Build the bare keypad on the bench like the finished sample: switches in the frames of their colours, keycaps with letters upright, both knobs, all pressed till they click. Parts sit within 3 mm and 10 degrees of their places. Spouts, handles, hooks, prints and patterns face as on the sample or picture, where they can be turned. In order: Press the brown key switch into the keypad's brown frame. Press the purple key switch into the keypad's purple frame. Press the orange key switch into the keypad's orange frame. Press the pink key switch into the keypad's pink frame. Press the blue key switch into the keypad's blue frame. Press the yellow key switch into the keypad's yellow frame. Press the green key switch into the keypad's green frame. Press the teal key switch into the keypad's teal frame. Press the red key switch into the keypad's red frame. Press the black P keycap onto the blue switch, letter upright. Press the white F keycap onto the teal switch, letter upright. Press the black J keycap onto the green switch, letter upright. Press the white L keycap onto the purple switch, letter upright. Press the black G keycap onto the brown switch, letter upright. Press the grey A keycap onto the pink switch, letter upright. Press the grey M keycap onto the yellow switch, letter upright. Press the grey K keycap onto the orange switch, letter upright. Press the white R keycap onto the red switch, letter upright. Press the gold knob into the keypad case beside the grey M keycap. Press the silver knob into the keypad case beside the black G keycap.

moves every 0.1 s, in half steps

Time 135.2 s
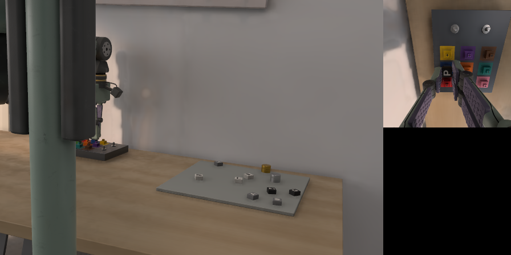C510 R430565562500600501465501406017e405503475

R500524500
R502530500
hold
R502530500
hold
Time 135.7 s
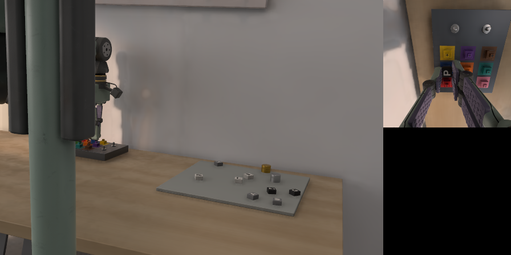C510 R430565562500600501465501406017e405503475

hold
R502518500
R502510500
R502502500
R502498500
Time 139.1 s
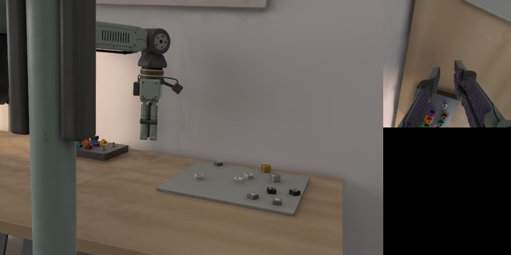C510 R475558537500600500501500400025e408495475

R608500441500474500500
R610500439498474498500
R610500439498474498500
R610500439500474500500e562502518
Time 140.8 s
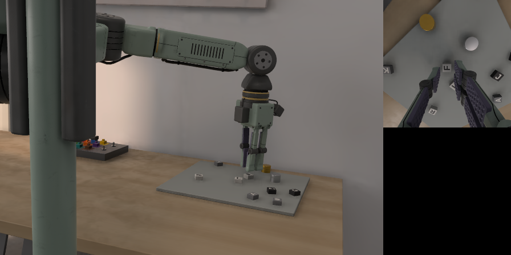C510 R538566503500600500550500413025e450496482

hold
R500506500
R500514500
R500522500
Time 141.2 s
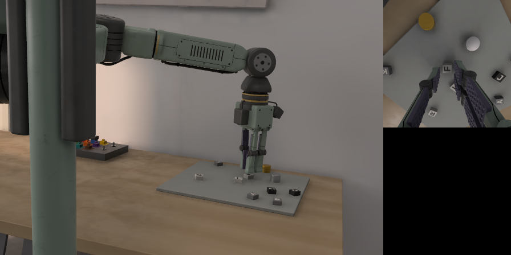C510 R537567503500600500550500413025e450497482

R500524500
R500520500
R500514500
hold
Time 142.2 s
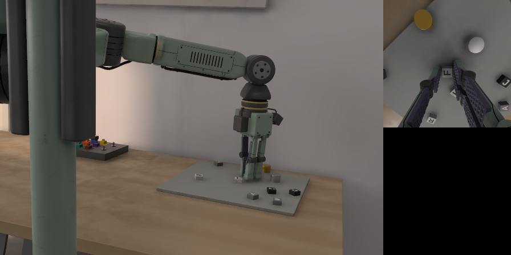C510 R538571503500600500550500413024e450499483

hold
hold
hold
hold
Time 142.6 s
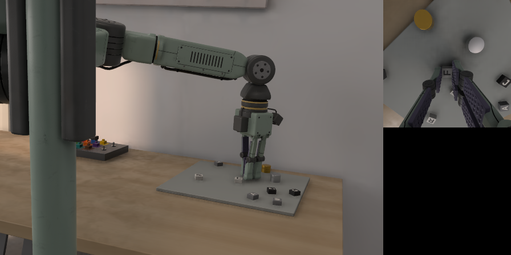C510 R538571503500600500550500413017e450499483

hold
hold
R500486500
R498470502
R487452504500502500500
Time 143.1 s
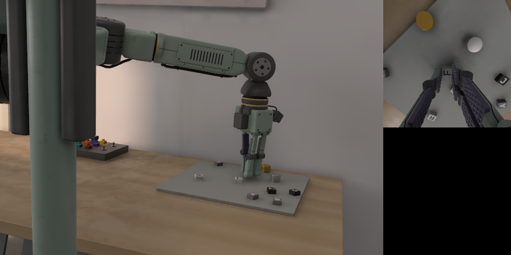C510 R538569503500600500550500413017e450498482

R473446509498506500500
R449456520498512500500
R424478529500516500500
R401492536500522500500
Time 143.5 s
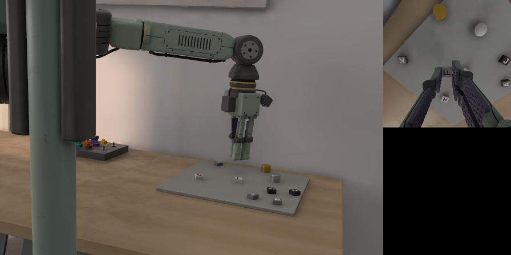C510 R528560506500600500543500410017e441494482

R386498540500524502500
R382500544498526502500
R384502542500526500500
R382502542500526500500
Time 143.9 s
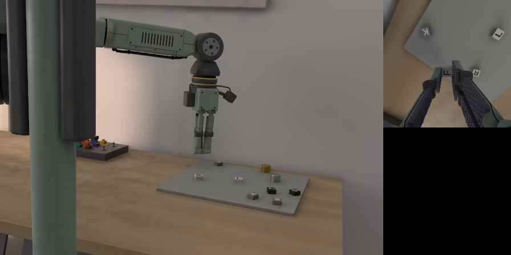C510 R504560515501600500526500403017e421494479

R384500542500526502500
R386500542500526502500
R384500542500526500500
R382500544500526500500
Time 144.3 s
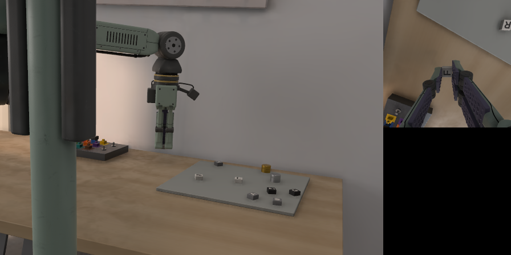C510 R480560523501600500508500400017e405494474

R380500543500526502500
R384500542500526502500
R384500542500526500500
R382500544500526500500
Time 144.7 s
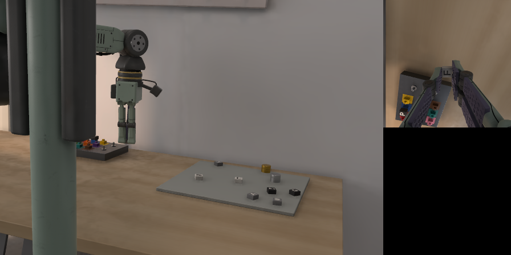C510 R456560532500600500489500401017e393496467

R384502542500526500500
R388502540502526502500
R390502539502524502500
R409508533500520502500
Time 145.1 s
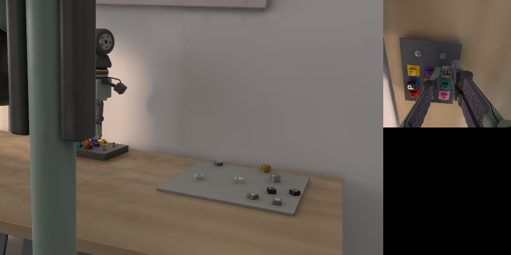C510 R435560540500600500474500404017e387498463

R432516526500514500500
R464518516502510500500
R483512506
R496504501
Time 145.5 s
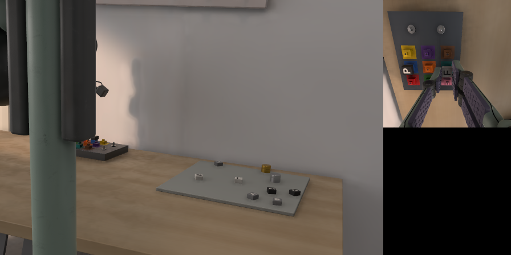C510 R423563544500600500465500406017e385500462

hold
hold
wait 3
R502500500
hold
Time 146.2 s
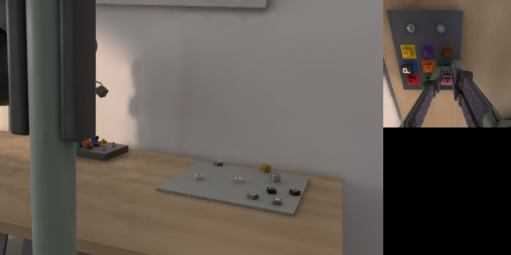C510 R423563544500600500465500406017e385500462

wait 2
R500502500
R498506500
R498508498
R500510498
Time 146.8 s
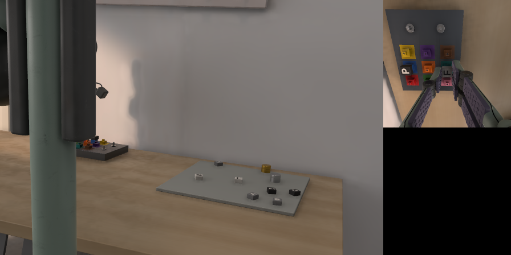C510 R423564544500600500465500406017e385500462

R500510500
R500510500
R500508500
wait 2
R500512500
R500518500
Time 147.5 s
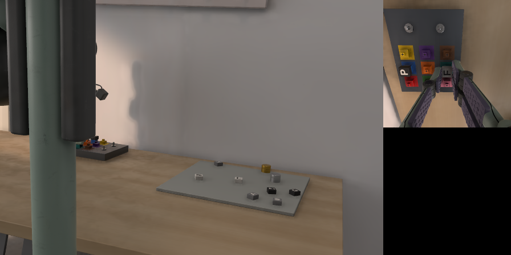C510 R423565544500600501465501406017e385501462

R500524500
R500528500
R500528500
hold
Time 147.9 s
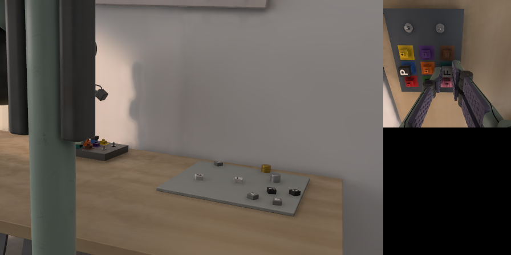C510 R423565544500600501465501406017e385501462

hold
R500518500
R500508500
R500502500
R500496500
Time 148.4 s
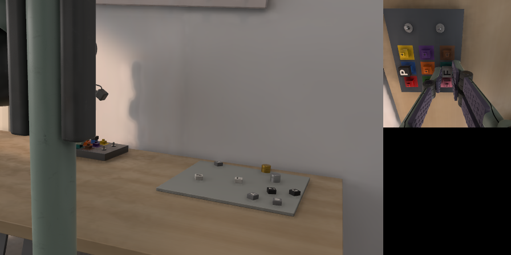C510 R423565544500600500465500406017e385501462

hold
hold
R500496500500500500510
R500496500500500500508
hold
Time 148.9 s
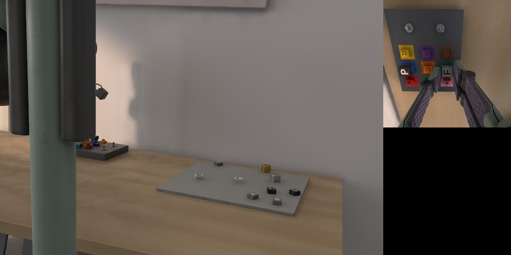C510 R423565544500600500465500406025e385500462

hold
hold
hold
R500486500
R502474498
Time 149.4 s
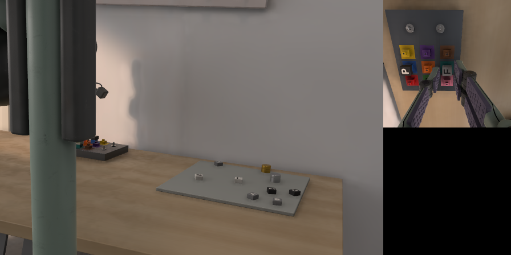C510 R423563544500600500465500406025e385500462

R511464493500504500500
R526468485500508500500
R552480474500514500500
R576494459498520500500
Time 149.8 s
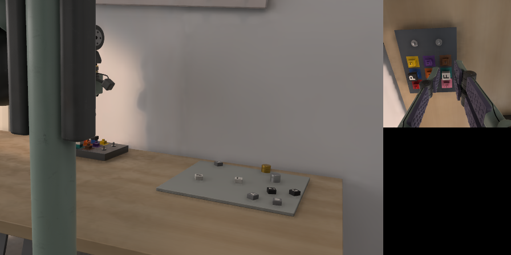C510 R430558540500600500458500409025e385497461

R597500448498526500500
R608500443500528500500
R614500440500532500500e520502517
R615500438500532500500
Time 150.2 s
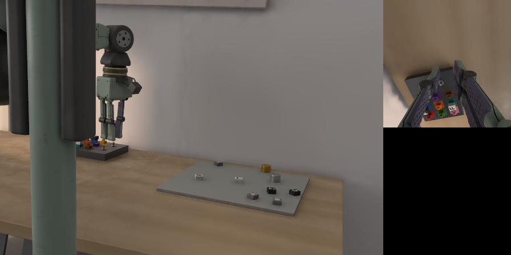C510 R449558530500600501442500418025e388496463

R617500438498532500500
R614500440498530500500
R614500440498530498500
R615500438500532498500
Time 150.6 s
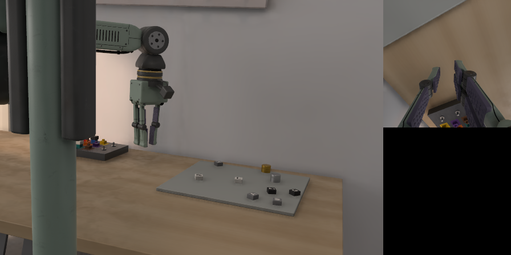C510 R476558516500600500424500435025e397495469

R615500436500532498500
R615500438500532500500
R615500438498530500500
R614500440498530500500
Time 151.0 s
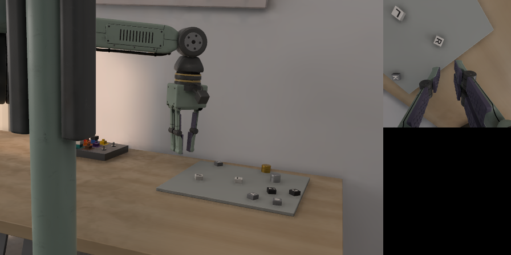C510 R500558503499600500412499453025e411495476

R614500440500532498500
R617500438500532498500
R612500439500530500500
R612500439500530500500
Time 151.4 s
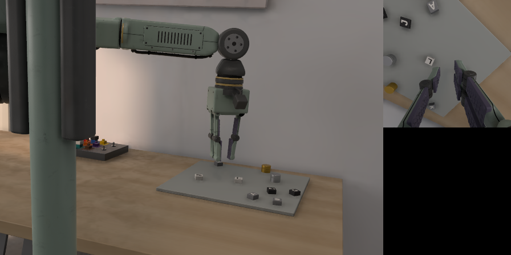C510 R523558490499600500403499474025e431495481

R614502440500532498500
R608508443500530498500
R587522452500524498500
R565534464500516500500
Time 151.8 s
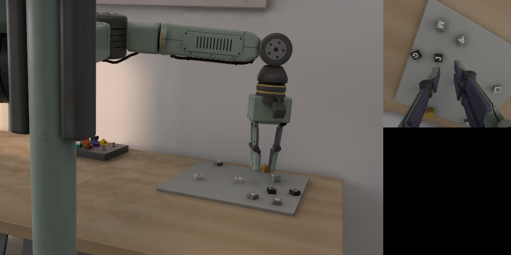C510 R543561479500600500400500493025e452496482

R537536480500510500500
R517528492
R504516499
R500504498498500498500
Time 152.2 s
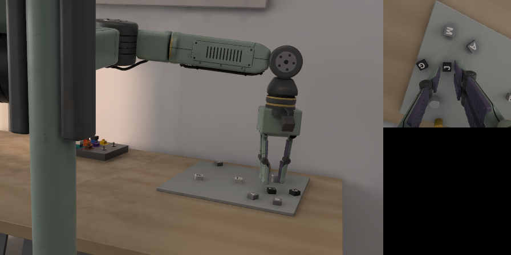C510 R547566477499600500400499497025e457499482

hold
hold
R500506500500502500500
R500514500500504500500
